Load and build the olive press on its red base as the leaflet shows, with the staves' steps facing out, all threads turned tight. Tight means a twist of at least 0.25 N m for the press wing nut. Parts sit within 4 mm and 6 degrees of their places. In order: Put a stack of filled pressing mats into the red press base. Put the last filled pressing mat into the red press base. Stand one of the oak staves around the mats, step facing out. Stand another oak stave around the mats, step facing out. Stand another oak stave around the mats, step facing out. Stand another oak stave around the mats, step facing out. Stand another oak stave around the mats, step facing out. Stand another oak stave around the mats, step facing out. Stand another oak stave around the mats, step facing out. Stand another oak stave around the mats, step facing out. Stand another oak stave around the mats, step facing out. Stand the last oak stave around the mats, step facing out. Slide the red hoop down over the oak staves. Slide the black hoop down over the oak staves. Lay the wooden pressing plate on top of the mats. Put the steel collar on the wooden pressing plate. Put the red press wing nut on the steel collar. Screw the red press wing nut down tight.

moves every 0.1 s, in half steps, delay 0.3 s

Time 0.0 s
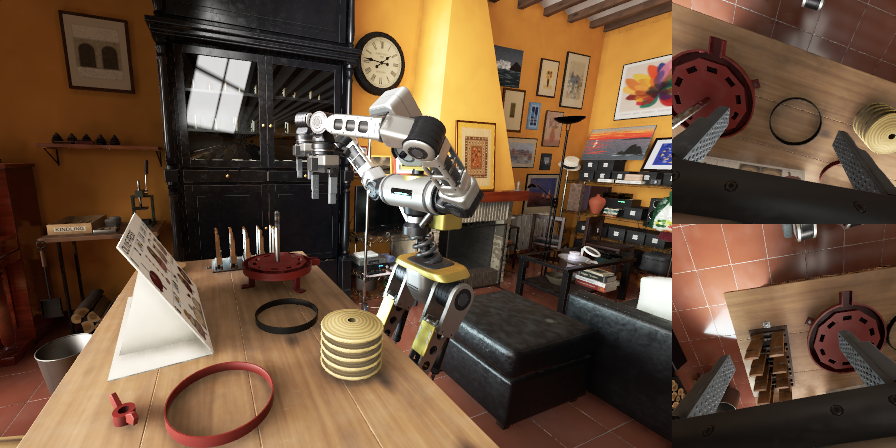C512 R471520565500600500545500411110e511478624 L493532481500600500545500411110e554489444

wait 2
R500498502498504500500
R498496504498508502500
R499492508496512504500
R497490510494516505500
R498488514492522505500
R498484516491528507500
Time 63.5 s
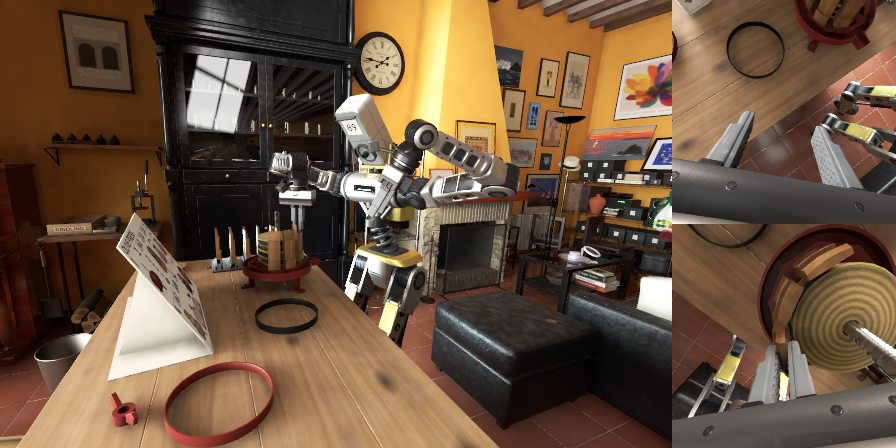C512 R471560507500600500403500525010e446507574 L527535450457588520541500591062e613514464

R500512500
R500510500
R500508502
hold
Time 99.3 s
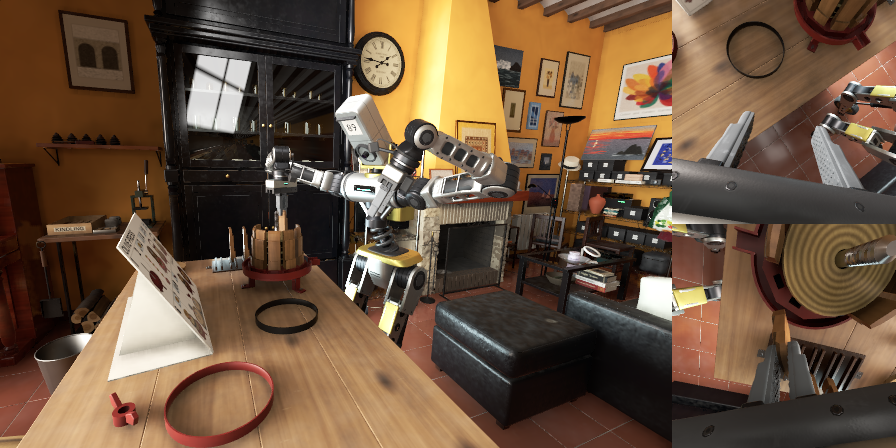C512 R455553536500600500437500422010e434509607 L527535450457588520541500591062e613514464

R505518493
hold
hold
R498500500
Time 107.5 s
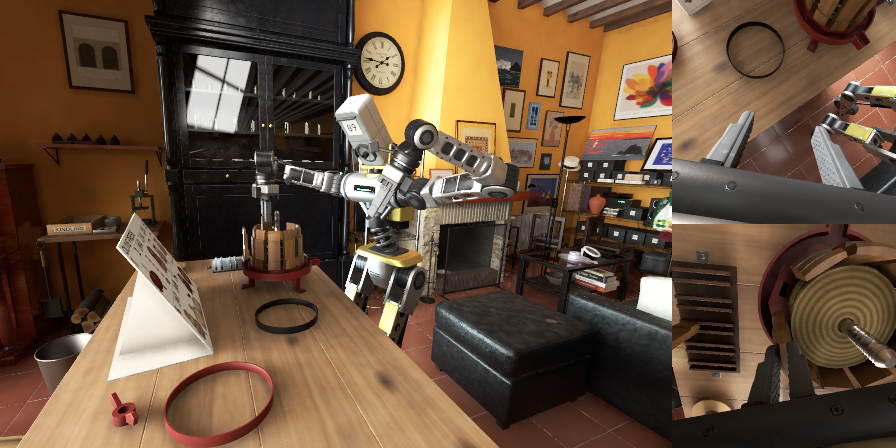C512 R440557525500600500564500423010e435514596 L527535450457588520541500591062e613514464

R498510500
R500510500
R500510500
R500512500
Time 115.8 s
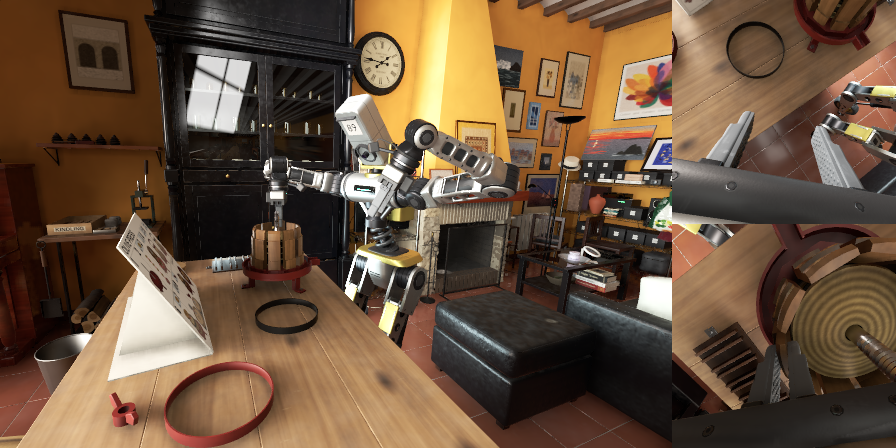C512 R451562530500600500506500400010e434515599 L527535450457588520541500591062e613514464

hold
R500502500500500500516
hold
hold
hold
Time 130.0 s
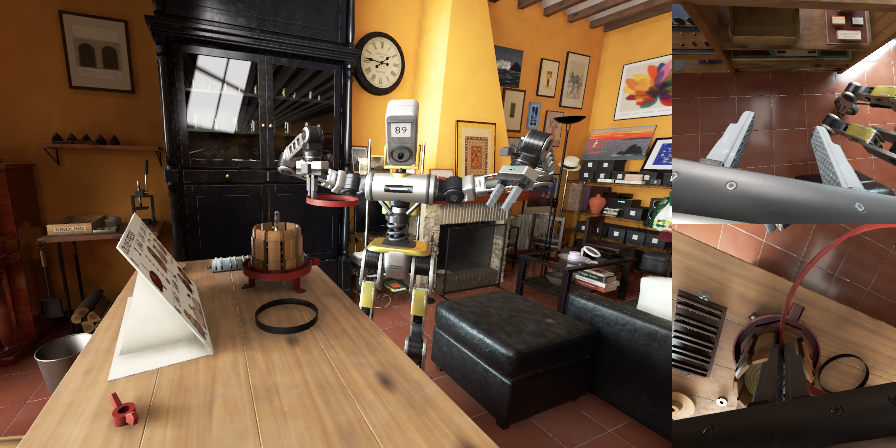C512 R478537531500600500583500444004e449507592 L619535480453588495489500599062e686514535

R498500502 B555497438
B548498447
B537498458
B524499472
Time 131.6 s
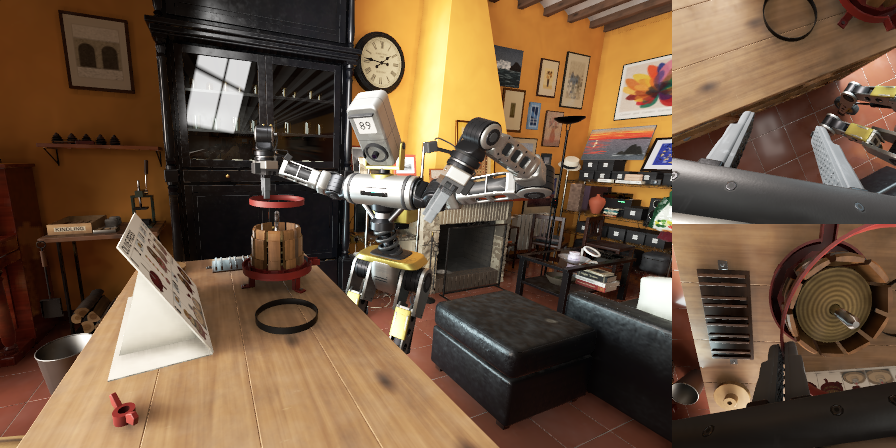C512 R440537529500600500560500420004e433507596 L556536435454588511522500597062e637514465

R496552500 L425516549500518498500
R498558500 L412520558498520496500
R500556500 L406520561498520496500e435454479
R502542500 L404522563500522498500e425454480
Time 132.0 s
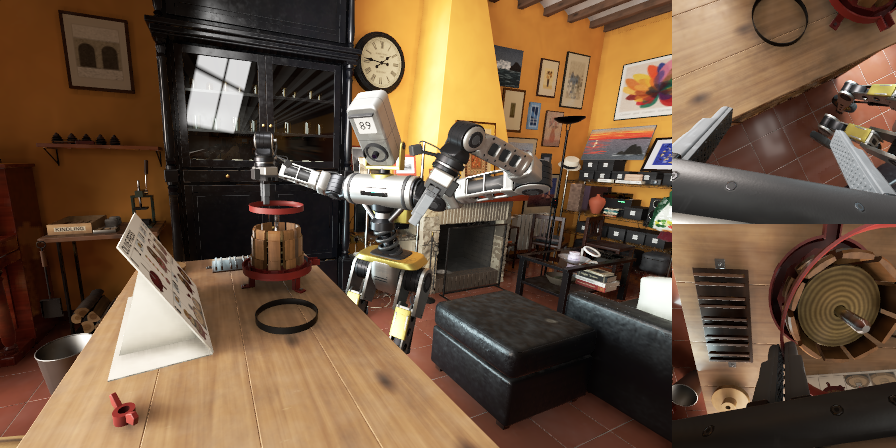C512 R439543529500600500560500420004e432509597 L548538440456589514529499596104e634511464

R502528500 L404522563500522498500e417460481
R500514500 L404522563498522498500e409466482
L404522561498522498500e402470487
L404522561498522498500
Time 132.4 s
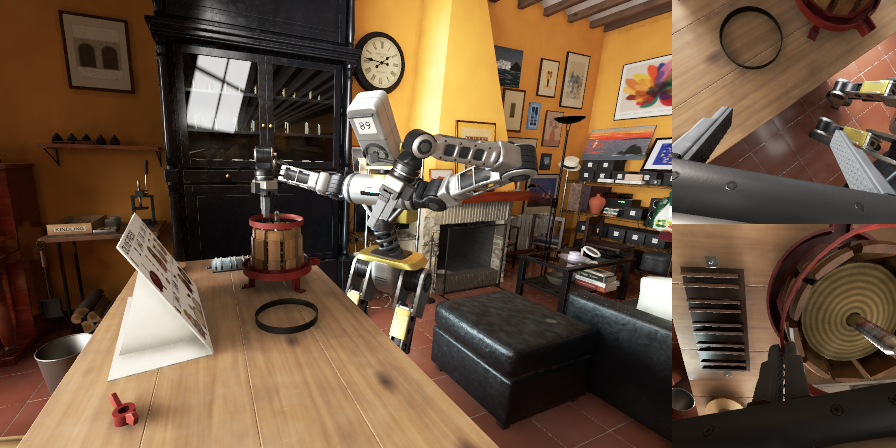C512 R439554529500600500560500420004e431514599 L527542453462590520544499590104e620502459

L404520561498522498500
L404520561498522498500
L404520561498522498500e387496513
L404522561498522498500e388500522
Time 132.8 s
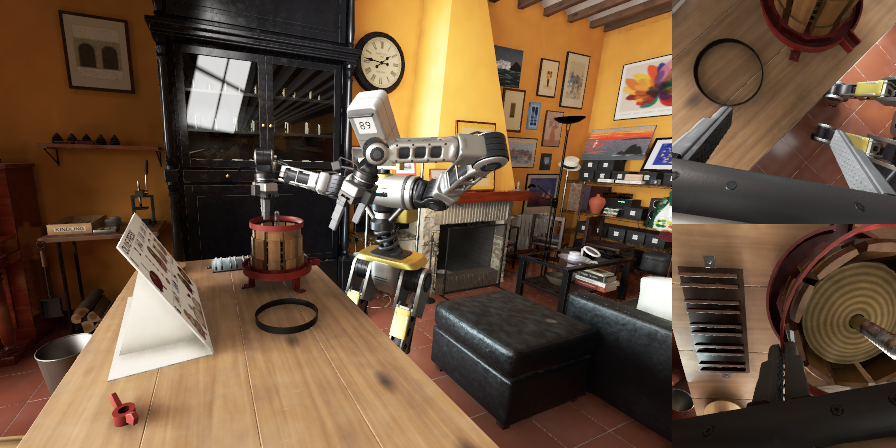C512 R439556529500600500560500420004e431514599 L506547467468592524559499581104e599496456

L406522561498522498500
L410520556498520500500
L419518551496518500500
L440514537496514500500
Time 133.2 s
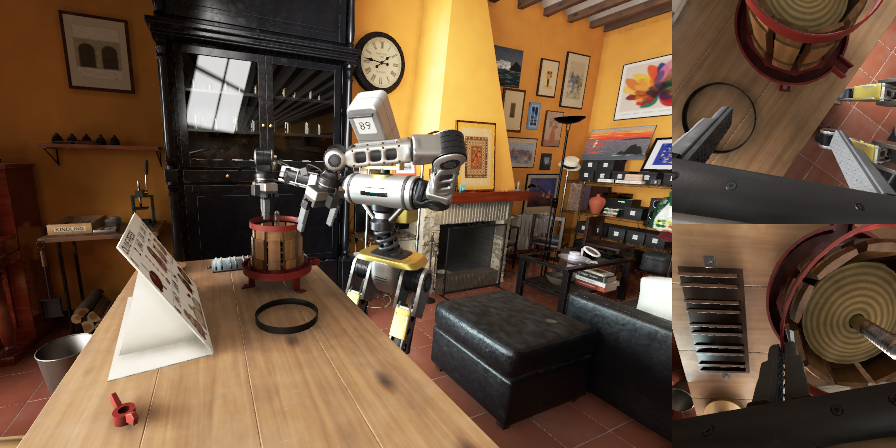C512 R439556529500600500560500420004e431515599 L485552480474593528572499570104e574495458

L460508524498508500500
L481504510
hold
hold
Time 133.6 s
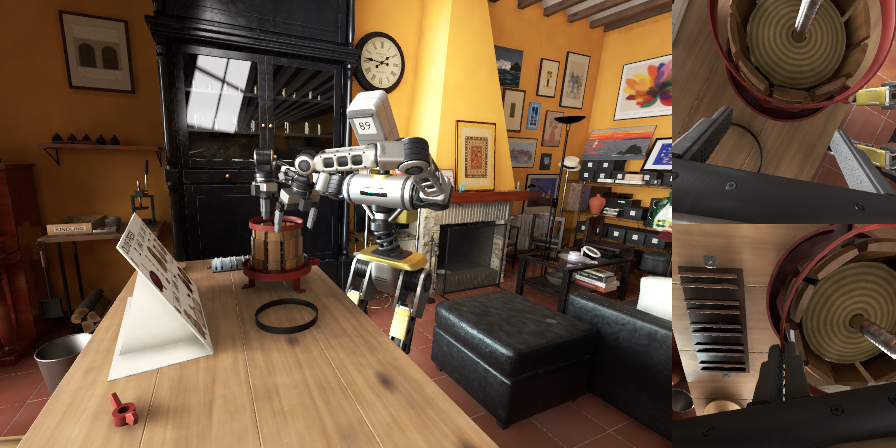C512 R439556529500600500560500420004e431515599 L469556490479593529580500560104e553499465

hold
hold
L493498511
R502498500 L485500524
R507498493 L481500528
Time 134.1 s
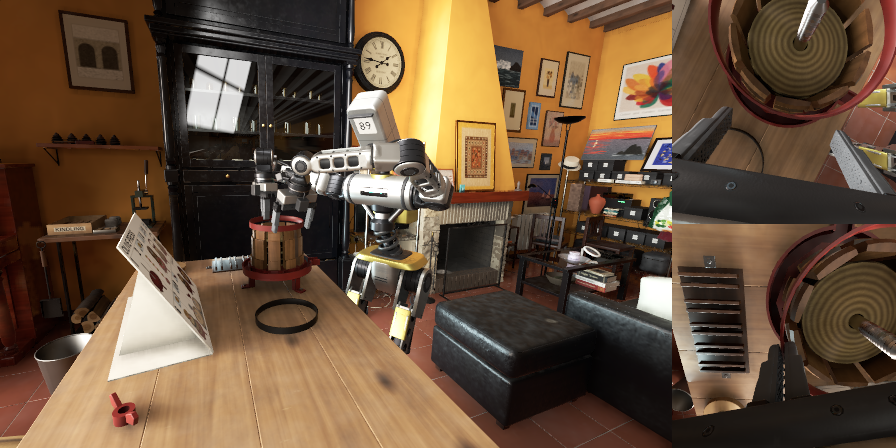C512 R439556529500600500560500420004e431515599 L467556490479593529580500560104e551500466

R512498485496502496500 L483500524
R518498478483502488500 L488498517
R523496471467500475510 L488496519
R527490469456498469508
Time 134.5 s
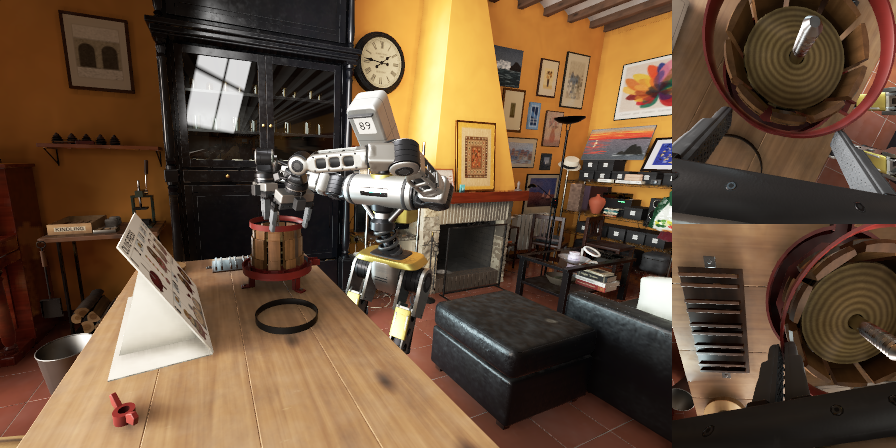C512 R439555529500600500560500420004e431514598 L465556494479594528580500560105e548500468

R527484469454498469520
R527480467452498467500 L487494524507500505500
R523480471454498467519
R523476473454498467500
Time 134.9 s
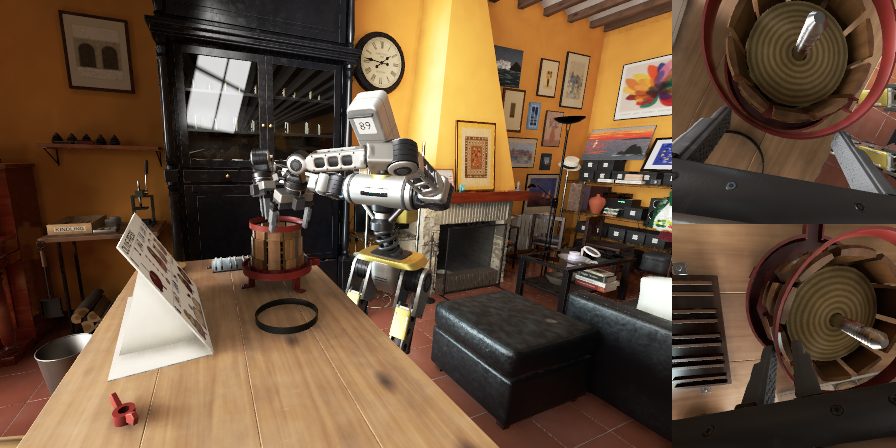C512 R441555526513597482557478421017e431518604 L465556493481595526580500560106e547500469

R520472478454498469516 L490498521
R520470478454498469500
R516472482456498469516
R516482484469498477500 L490498523
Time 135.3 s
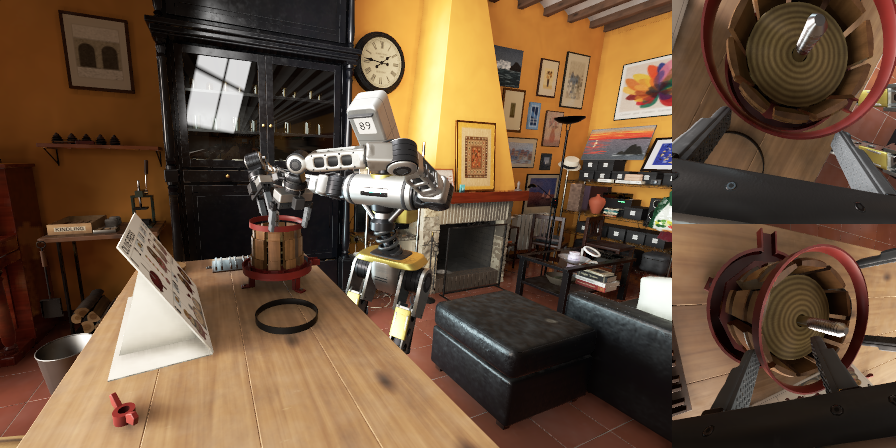C512 R443550523533583456549445433072e433523615 L464556494480594527580500559106e547500469

R513496487485500490507 L492504519
R514506484 L492508519
R513510487 L492512517
R513512489 L492514517e496504500
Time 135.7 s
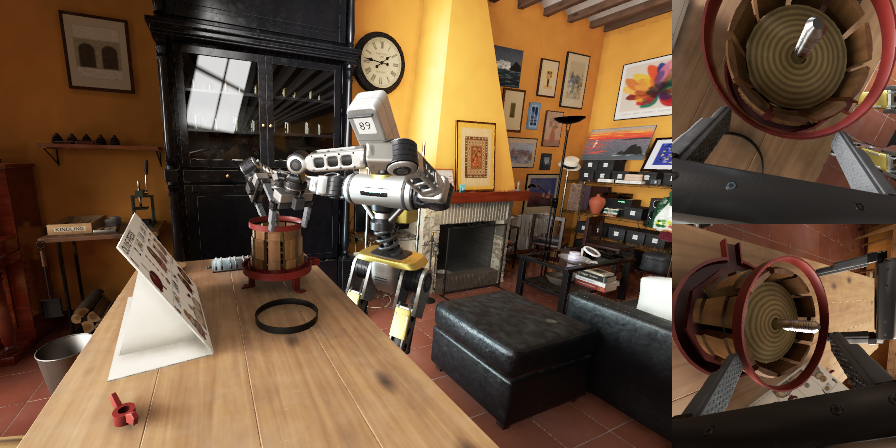C512 R444547522544567440540426446102e436527623 L464556494480594527580500560106e547500469

R515514488 L492516517e496504500
R515518488 L494518517
R513520489 L492518517
R513512489 L492510517
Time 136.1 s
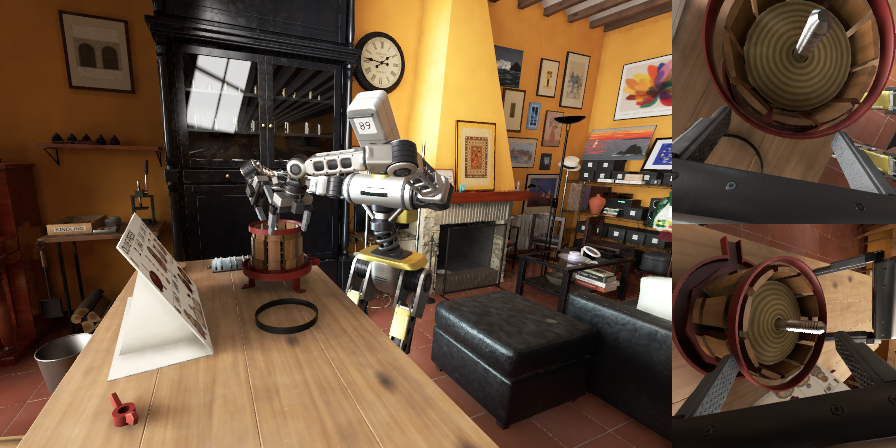C512 R444550522543567440540426446102e437527623 L464559494480594527580500560106e546500469

hold
hold
hold
L494498517
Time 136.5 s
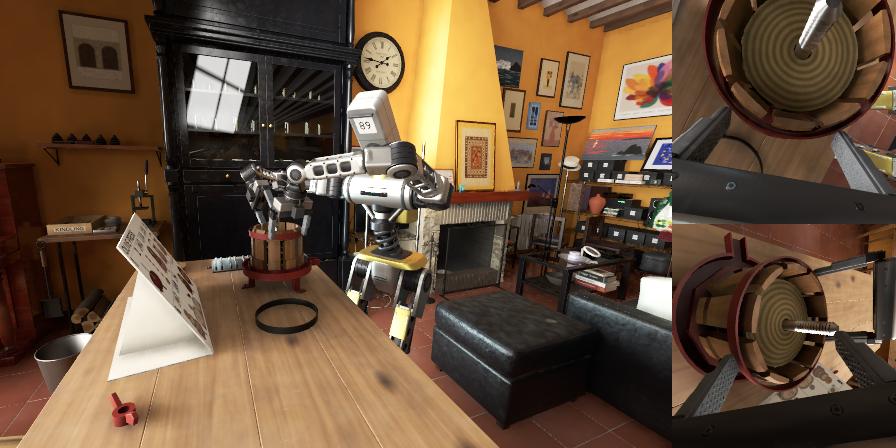C512 R444553522543567440540426446102e437528624 L464563494480594527580500560106e546502469

R515498488 L496500519
R517502488 L496504519
R515508488 L494510517
R513516489 L492518517
R513522489 L492524517
R515530488 L494530517
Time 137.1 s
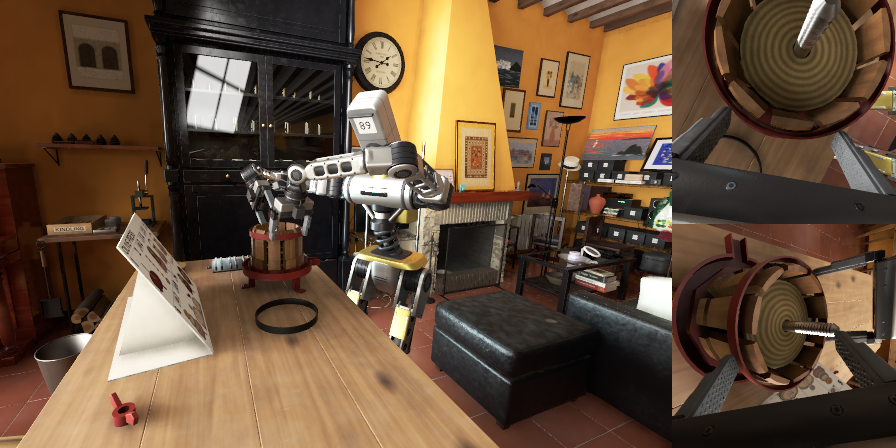C512 R444553522543568440540426445102e437528624 L465563494480594527580500560106e546502468

R515536488 L494536517
R513538489 L492538517
R513538489 L492538517
R513534489 L492534519
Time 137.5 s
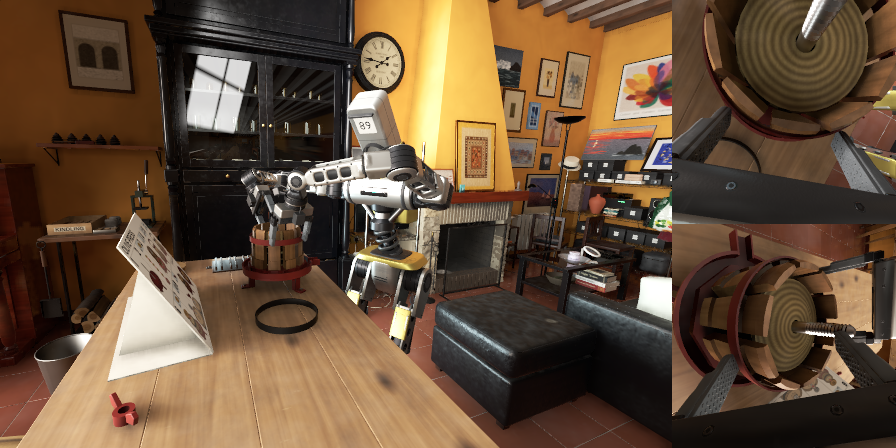C512 R444559522543567440540426446102e437529625 L465569494480594527580500560106e546504468

R515528488 L494528519
R513518489 L492518517
R513510489 L492512517
R513506487 L492506517
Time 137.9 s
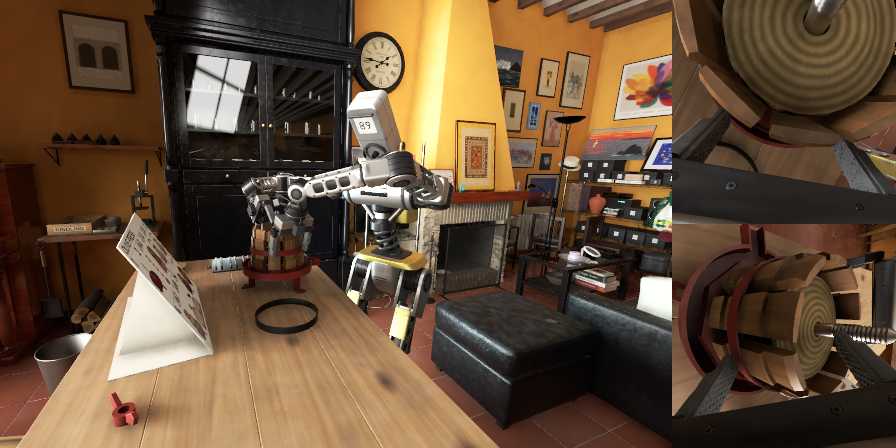C512 R444567522543567440540426446102e437530625 L465577494480594527580500560106e545508467

R515502486 L494502517
hold
hold
R510498495 L497502510504502504504
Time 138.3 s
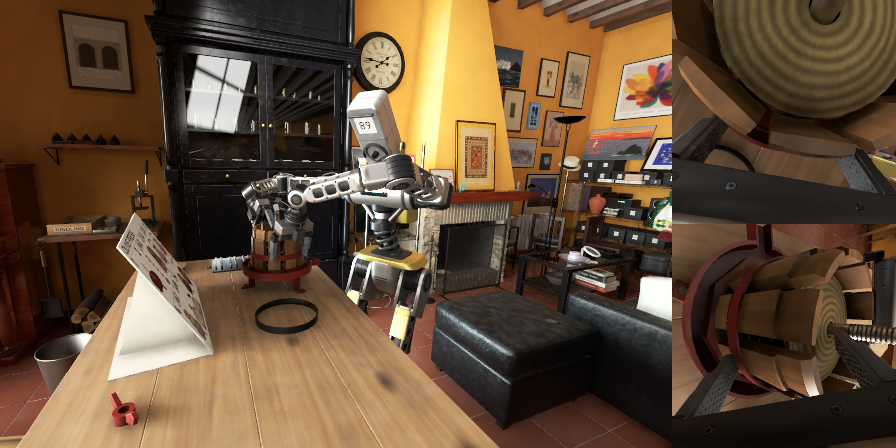C512 R444570522543567440540426446102e437530625 L465580494480594527580500560106e544510466

R504498502 L502500504
R499498506493498495500 L508500495
R493498511 L509498489
R486488520 L510488485
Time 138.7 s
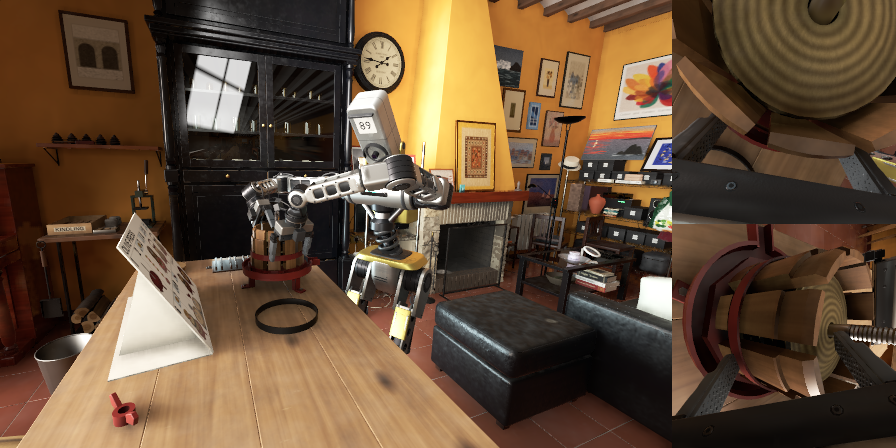C512 R444570522544567440539425446101e438530625 L465580495479594528580500560110e544510466

R481474526502506500504 L514476480500500500460
R475464529518528502500 L523470467498502498460e523476491
R471462529536554502500 L533476452493506495460
R478470519546568497500 L540504441487510491460
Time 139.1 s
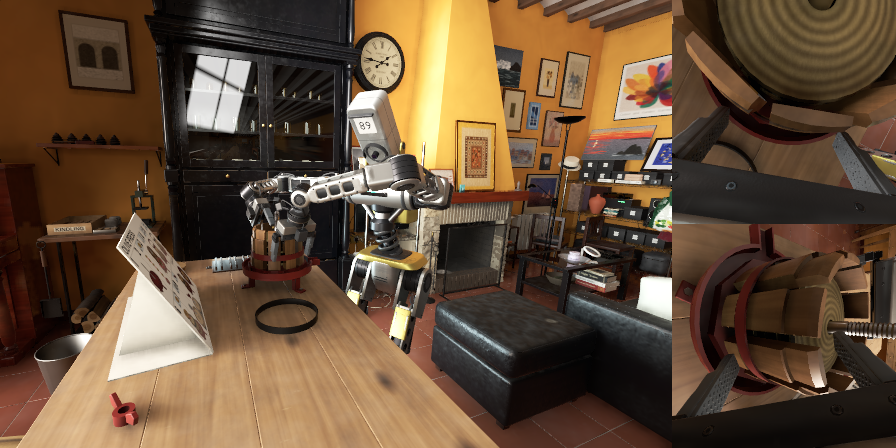C512 R442568526545565439538424448100e439531627 L467579492479593529580500559110e547510464

R489482505547574491500 L543534433483514490468
R496486498548580483500 L546554426480518486500
R500486500549584472500e470476443 L552560420476520487500e503510492
R504484502544586463500 L550558420475518489500e511508491
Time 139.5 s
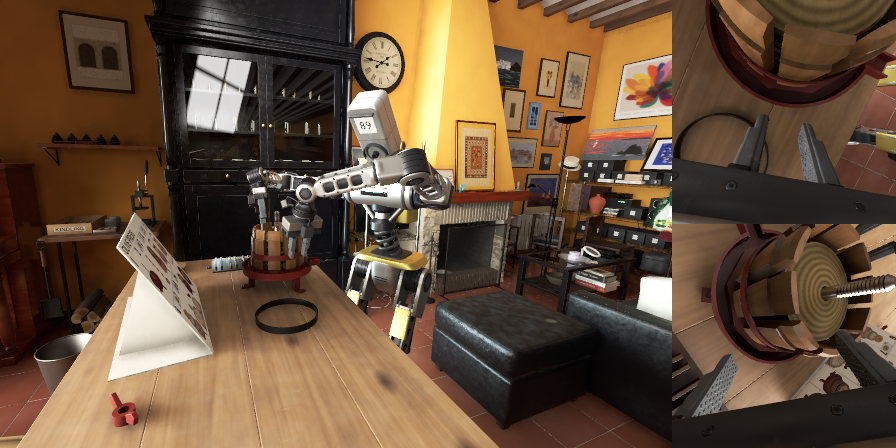C512 R437561531522581445510442419104e441529631 L474577482484596523584500555030e552506462

R506482499538588458500 L546554424477516490500
R508486497528574459500 L536544442483514490500
R506488495516556466500 L522528461487510493500
R504494498508532479500 L512512481
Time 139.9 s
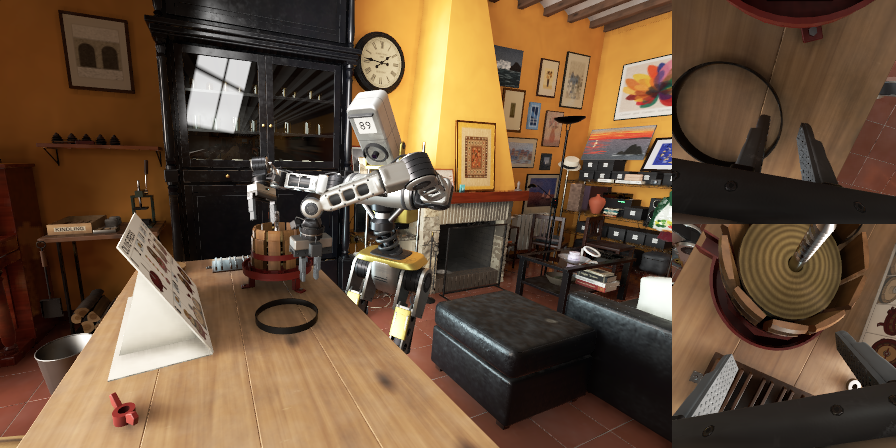C512 R437558531513593466448478418104e435525620 L485589464496600508590500543030e555509459

R502498500503512492500 L505504493
hold
hold
hold
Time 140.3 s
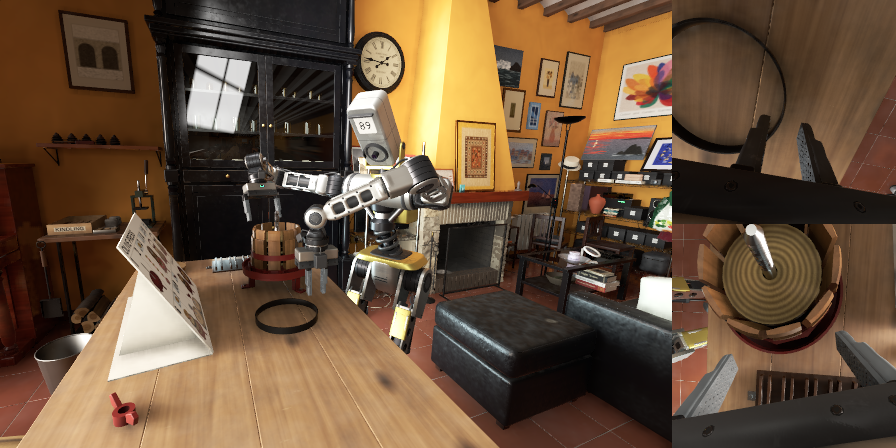C512 R438556530522593472420500440104e433524615 L490595457500600501593500537030e556511458

hold
L500514500
L500530500
L500548502
L500554502498502500500
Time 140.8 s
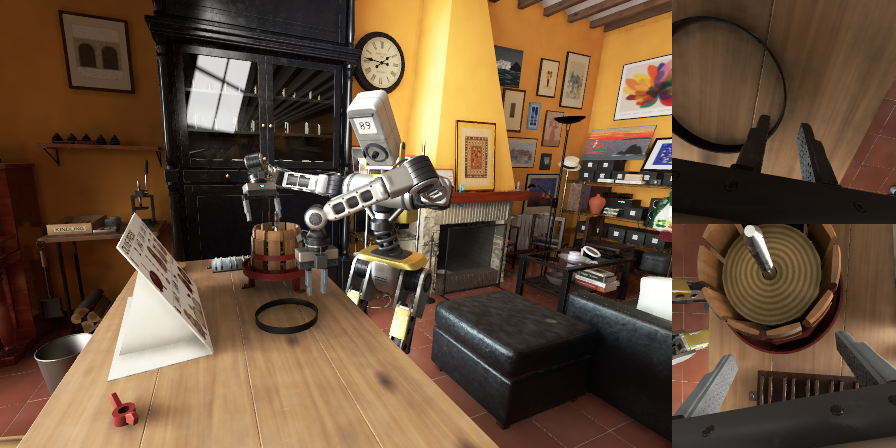C512 R438556530522593472420500440104e433524615 L490595457500600501593500537030e556511458

L500548500
L500534500500500500470
L500516500
L500504500
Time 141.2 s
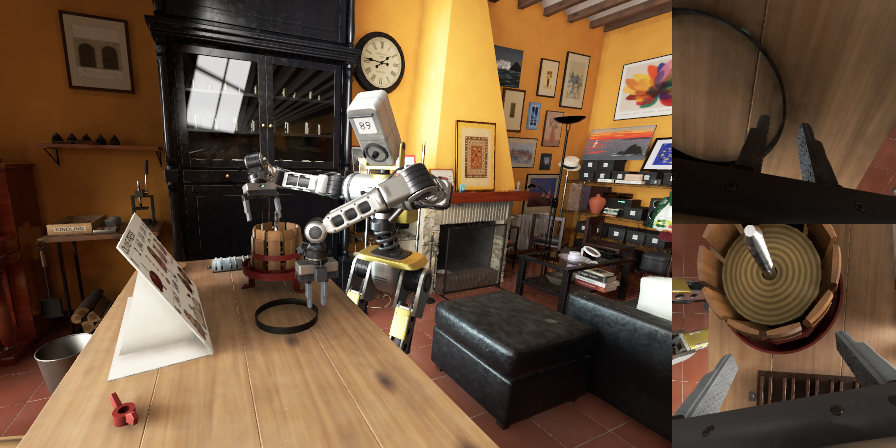C512 R438556530522593472420500440104e433524615 L490605457500600500593500537030e554516458

hold
R500500500 L500500500
L500486500
L500464502
L496430504500506502500e512456503
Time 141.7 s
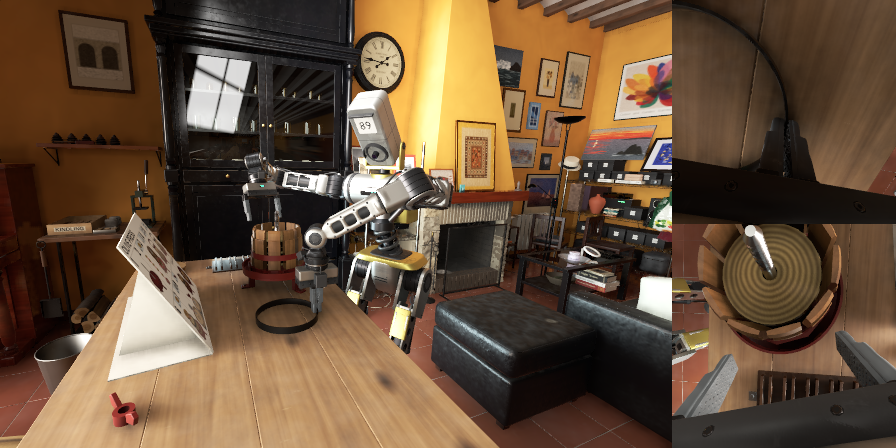C512 R438556530522593472420500440104e433524615 L490608457500600500593500537004e553519458

L495402507498512502500e515442506
L493386511498518502500e517440508
L494382517500524500500e517444512
L494382517500526500500e514448515
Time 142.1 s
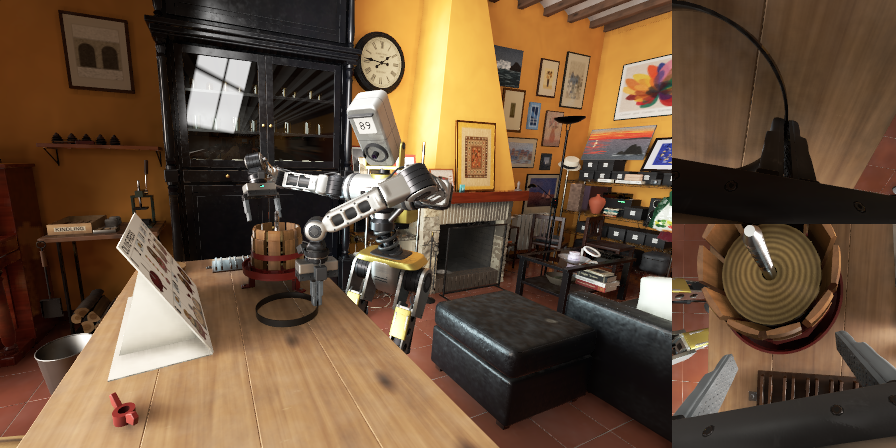C512 R438556530522593472420500440104e433524615 L490601458500600501594499535004e555514458

L492382519500528500500e512452517
L492382517500528502500e508454519
L492384521500526502500
L486390534500528500500
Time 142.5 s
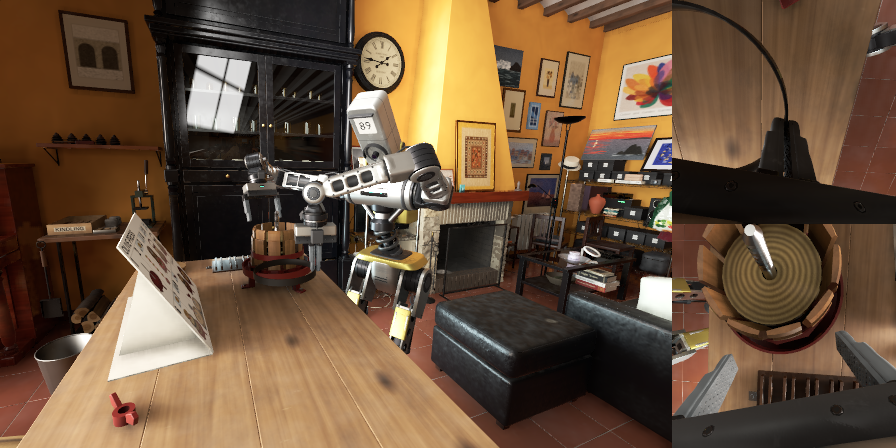C512 R438556530522593472420501440104e433524615 L488575461501600500598499519004e558502460

L480404553500532500500
L470434578500532502500
L462464597500530502500
L459486603500528500500e453488547
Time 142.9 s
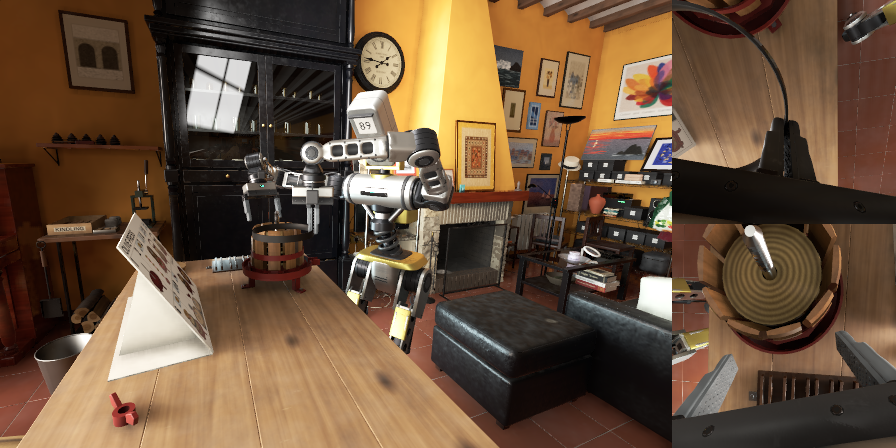C512 R438556530522593472420500440104e433524615 L486550466501600500600500497004e558493466

L461496599500526502500e453492547
L469498580500520502500e466498538
R500500498500498500500 L480500557500514502500e475500527
R493500491500486500500 L485510542500510502500e482504518
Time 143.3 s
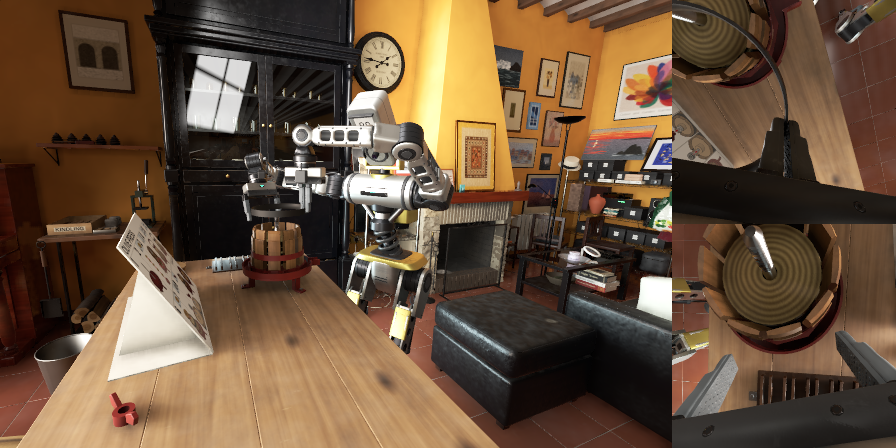C512 R438556530522593472420500440104e433523615 L479541486501600500597499474004e549489475

R486500481500472500500 L486522536502508502500e483508512
R474500469500452500500 L490544521
R467500459500438500500 L495560509
R474502463498444500500e489484433 L500558500500500502500
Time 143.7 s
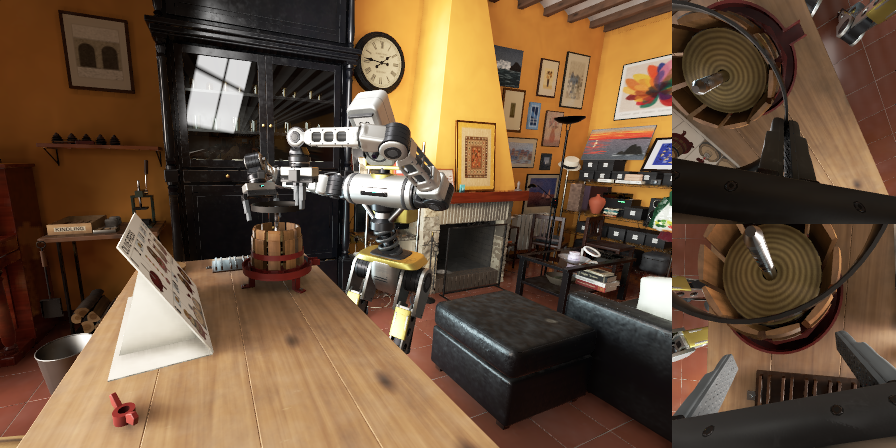C512 R438556529523593473422500437104e433523614 L473541500500600499593499462004e543489482

R483502476498460500500e495486454 L500542498
R491498491500480502500e497496476 L500520500
hold
R498500500500500500500
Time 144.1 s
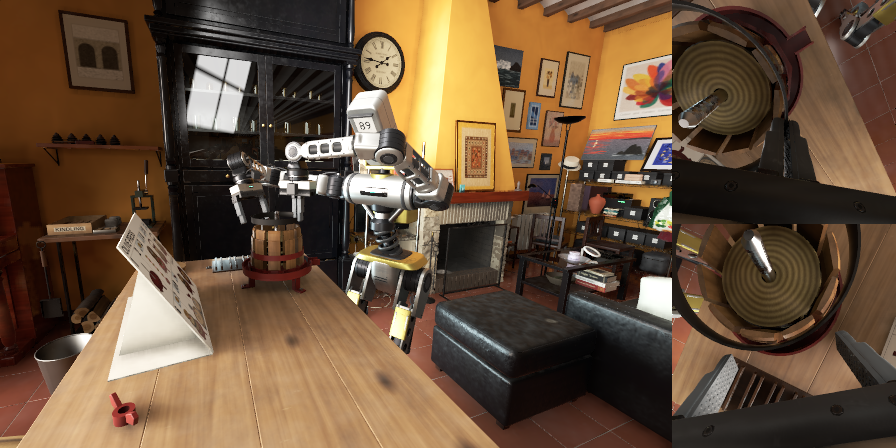C512 R432556522532593483452500412104e430521600 L472553502501600500592500460004e540493481

R500500500
R502500500
R513500494 L502498500
R525500491 L500498502
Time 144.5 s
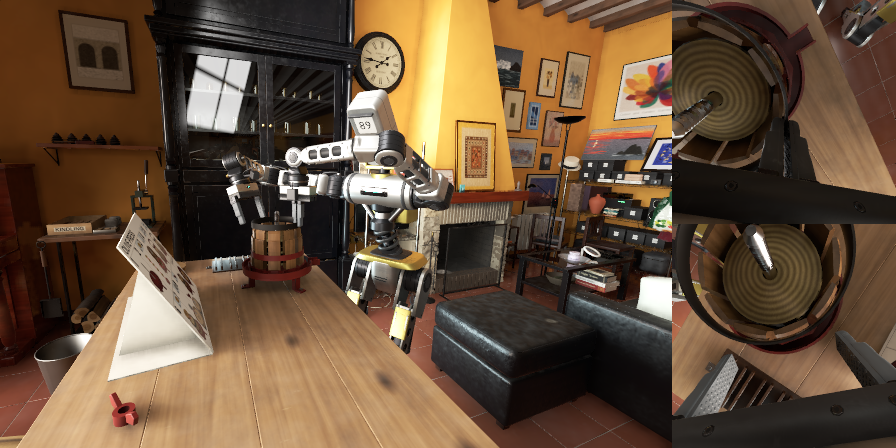C512 R431556520533593486461500408104e429520596 L472556503500600500592500461004e540494480

R531500487 L490498505
R529500487 L483498510502500504500
R519498490 L481498512505500511500
R519496490 L475498515510502521510
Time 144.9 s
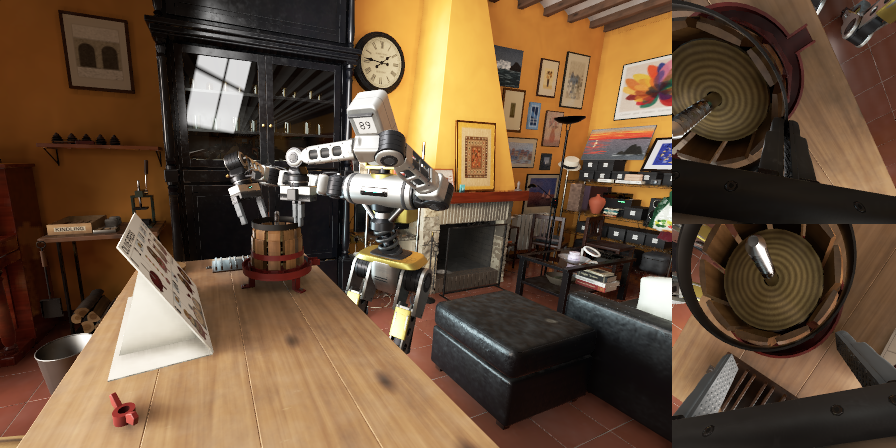C512 R433556519533593486460500408104e429520596 L472556503500600500592500461004e540494480

L473494515513502527505
L471492515513500531511
R519498490 L472490517515500530500
L475492515513502529507
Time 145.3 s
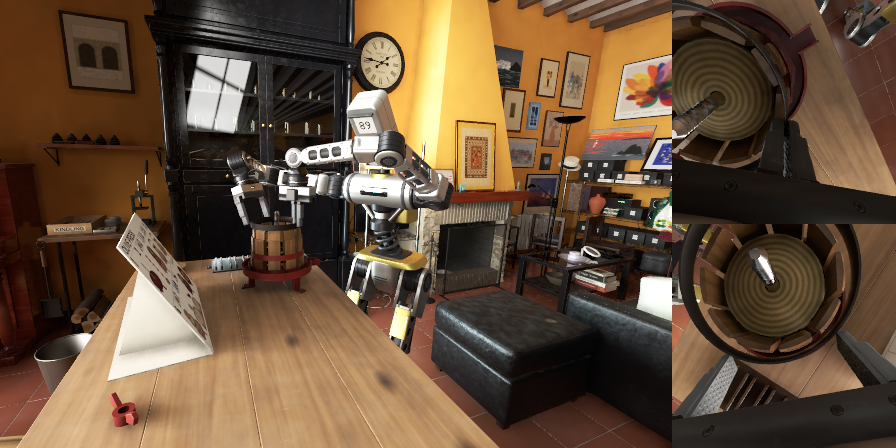C512 R435556519531594487459500409106e429520596 L471556503497600501592503461006e540494479

R521500490 L477494515511502523500
R517504492 L483500512
R517510492 L483504512
R519514490 L483510512
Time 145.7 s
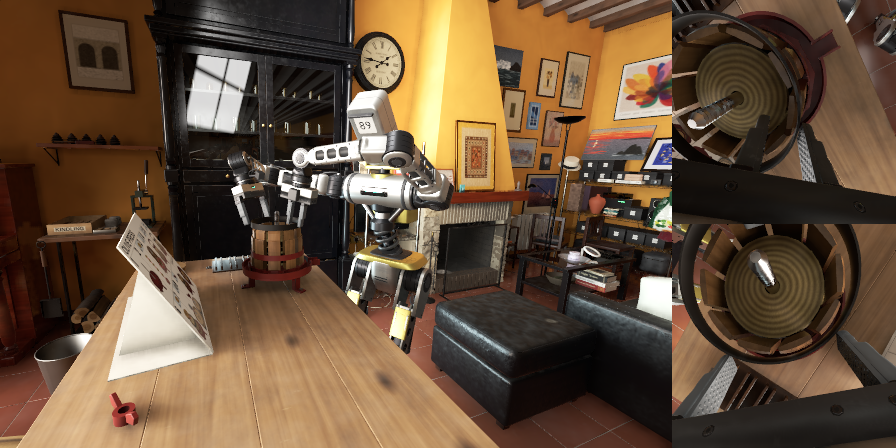C512 R435556519531594487459501409106e429520595 L468555504482598508590520462031e545494474

R519516490 L485512512505502508510
R519518492 L485514512
R513520494 L489518509503502508488
R513520494 L489520507e498504500
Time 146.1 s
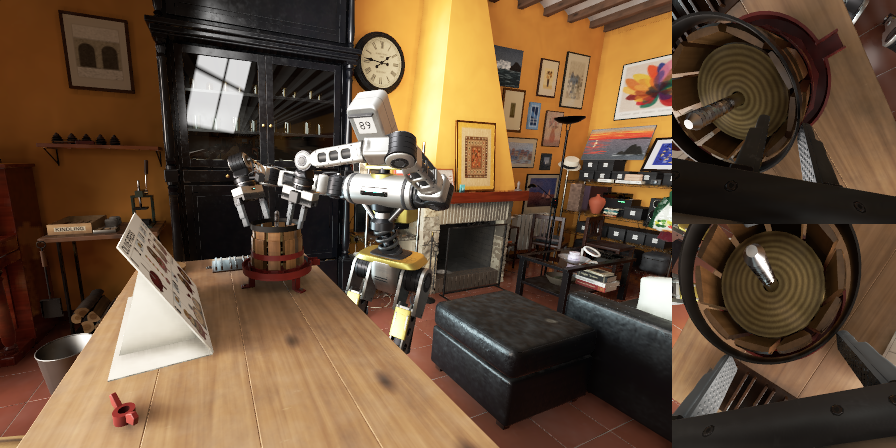C512 R435558519531594487459500409106e429521596 L468557504480598509590522462031e546495473

R515518492 L487516509
R517518492 L485512510
R517512492 L485508510
R517506492
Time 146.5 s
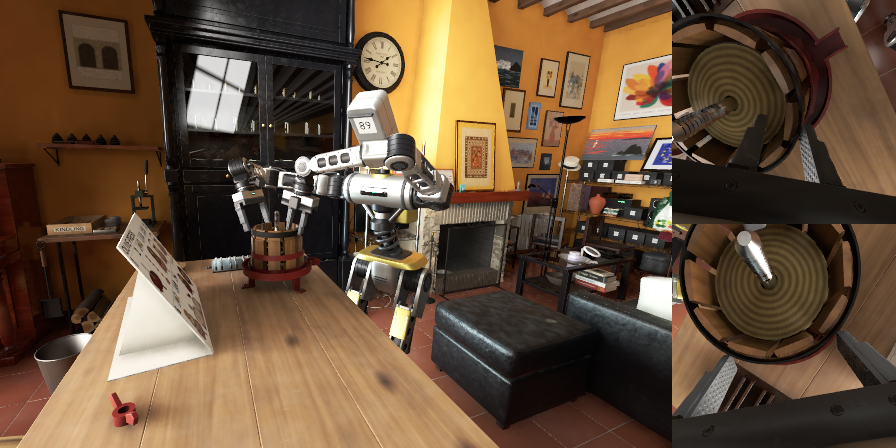C512 R435562519531594487459500409106e429522596 L468562504479597509590523462035e546496472

L485504510503500508507
hold
L485504510505502506500
hold
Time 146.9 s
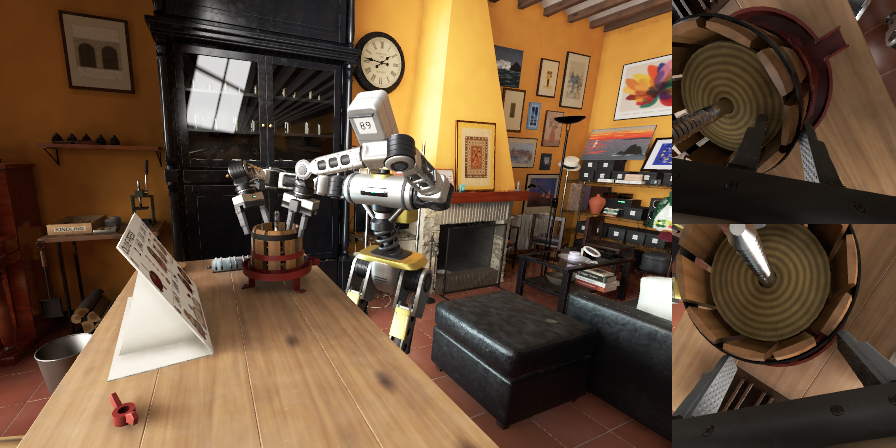C512 R435564519531594486459500409106e429523596 L468563504479597509590523462035e545497472

L485504510505502508500
hold
hold
R508506495498498496504 L493502507
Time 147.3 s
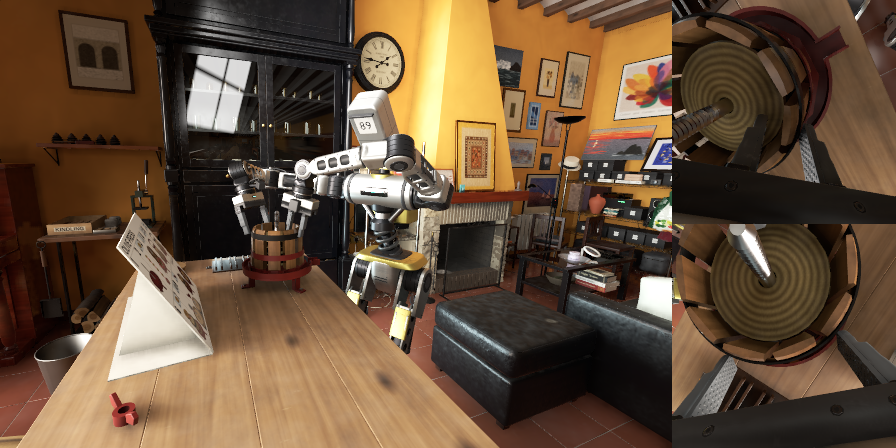C512 R435564519531594486459500409106e429523596 L468563504480598509590522462035e545497472

R500504498 L500502504
R494504503 L506502501
R489500505 L512498497502500502510
R481486508 L513484494
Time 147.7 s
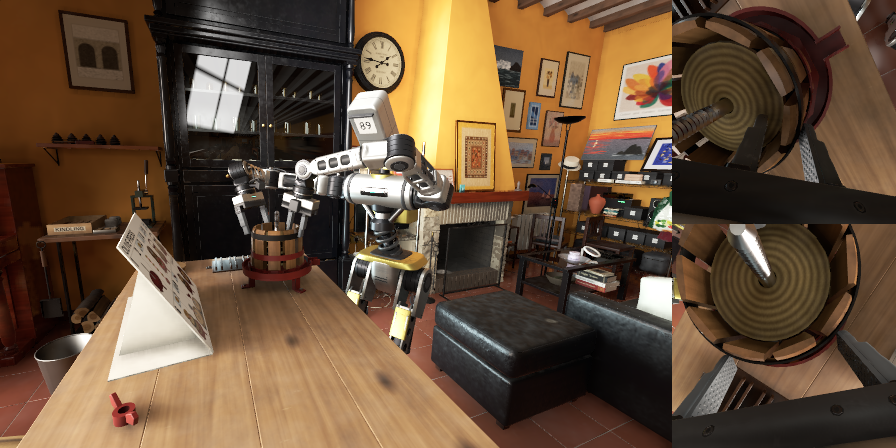C512 R435564519531594486459500409108e429523597 L468563504479597509589523462033e546497472

R475472511500502498460 L515466492500498500520
R457470515497514494460 L530450481502492498500
R438478519495532492460 L547442467503482494500
R418508521491554489489e507506542 L563454453507468491500e566470479
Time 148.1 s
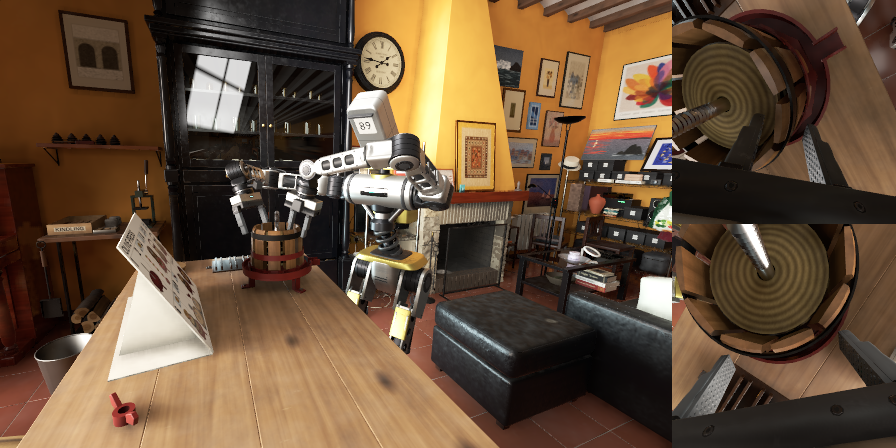C512 R433563519533593486460500408110e429524597 L470562503476596511589526462042e549496470

R402536523486572485500 L576474443509460491500e578476473
R394550522482582484500 L580484437511456491500e585486470
R390554522480584486500 L580486437513454491500e585494472
R386554523479586490500 L580486437513454492500e588498476
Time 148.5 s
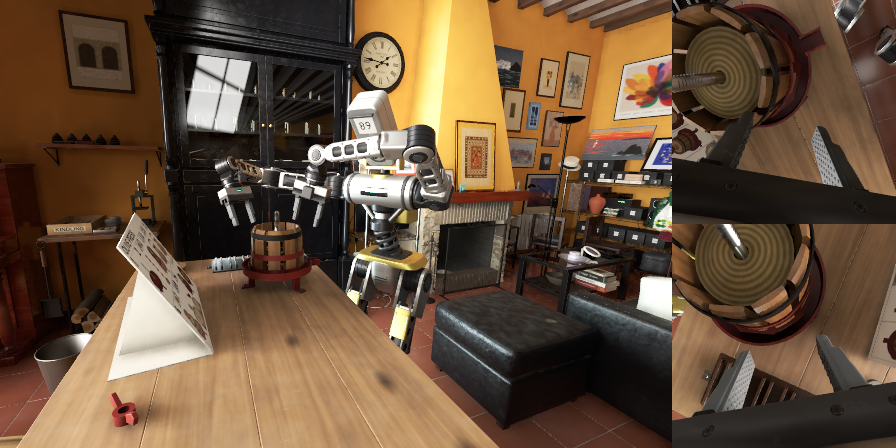C512 R420560523533591474440500420066e430524602 L480551497478597510594524475062e559490467

R384552525477586494500 L580486437513456492500e590502480
R382552527476586499500 L580486437513456494500e591508484
R380554529474586503500 L578486437516456496500e593512490
R381552531477586509500 L578484437516454498500
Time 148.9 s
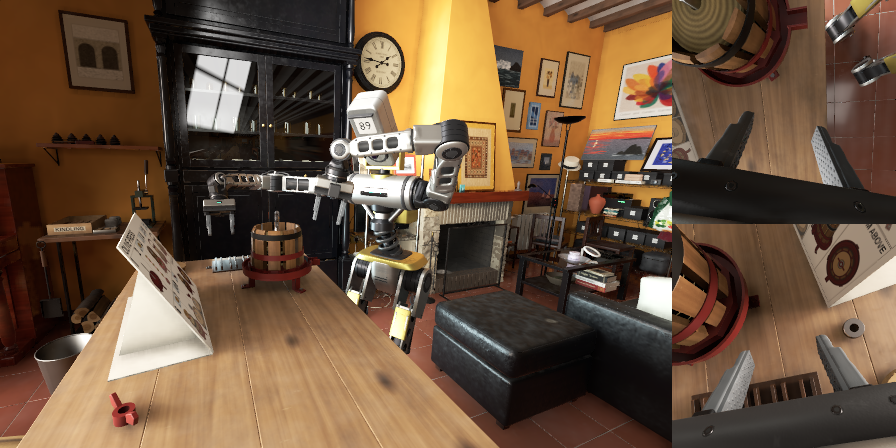C512 R396571528517582445404501471066e432529613 L497548483479597512598519511062e579488461

R383550533479582510500 L576484439514456498500
R406540526483566510500 L563488449512464499500
R430532520487552509500 L550490456510470499500
R439526517491544509500 L546490461508472499500
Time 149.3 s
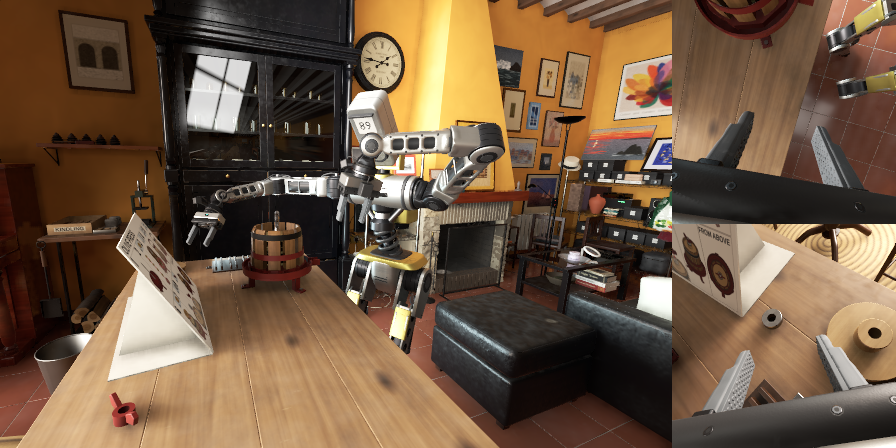C512 R369583534475570433406500535066e435532620 L515544470477596516588514545062e600491458

R449520516493536509500 L555488454508468501500e560520512
R461516512495528507500 L568486442512460503500e570530514
R477510507496518504500 L575484435513456505500e572540516
R490504501498508502500 L575484435513456507500e566548517
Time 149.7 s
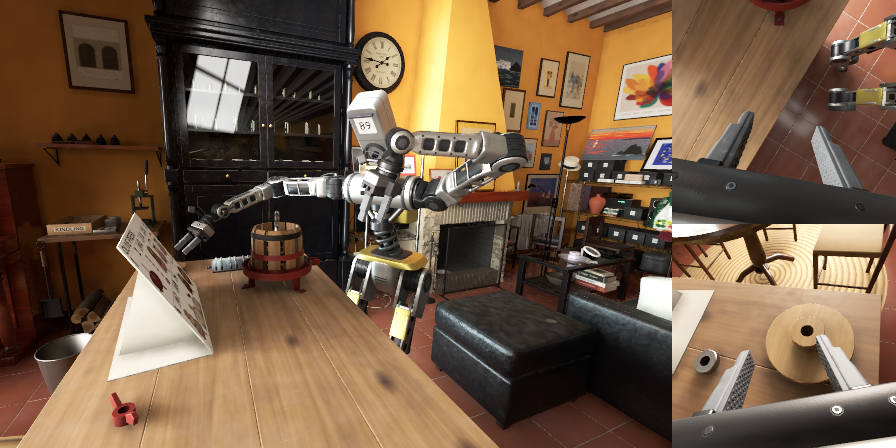C512 R352591540444561444430500571066e433534616 L527542460472595518574509567062e614496459

L572484438513456509500e558556514
L570486438511458507500
L557490449507466505500
L538492466504476504500
